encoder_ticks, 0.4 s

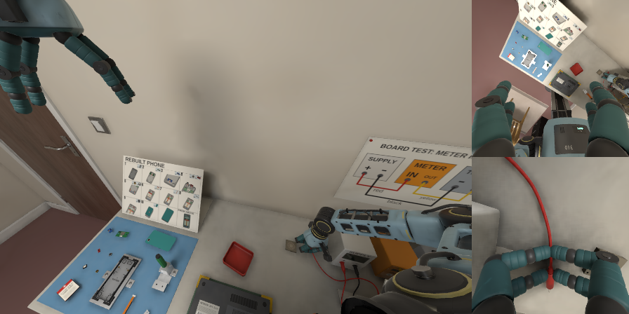R joints 28 81 -76 101 68 -46 -47, 310 -428 817, -1 0 -100, 26 96 0, 0, tips 19 -5 107, 19 6 107, -19 10 108, -19 -11 108. L joints 146 8 -123 45 -36 115 -57, 473 120 1464, 0 0 -100, 0 -100 0, 112, tips 19 66 131, 19 -66 131, -19 -66 131, -19 66 131. Torso joints 829. Base. Camera 135 -32 1542, 75 -27 -61, -34 -94 0
2370,2966,1179,3193,2819,1522,1514,0,19,-5,107,19,6,107,-19,10,108,-19,-11,108,3707,2141,647,2565,1635,3358,1398,112,19,66,131,19,-66,131,-19,-66,131,-19,66,131,829,0,0,2048

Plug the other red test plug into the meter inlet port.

2378,2998,1189,3231,2831,1505,1515,0,19,2,102,19,-5,98,-19,-2,99,-19,1,99,3707,2142,647,2566,1635,3358,1398,112,19,66,131,19,-66,131,-19,-66,131,-19,66,131,829,0,0,2048
